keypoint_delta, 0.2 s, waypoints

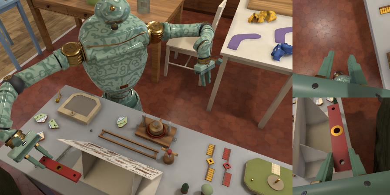R -395 767 378, 64 71 -28, -40 0 -92, 32. L 323 806 859, 22 94 -27, -78 0 -62, 30. Base. Camera 1008, -1 73 68, 100 1 0

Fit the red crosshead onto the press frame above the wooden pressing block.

R507447514491496468516496526 L500500501500500500500500500 B500500500
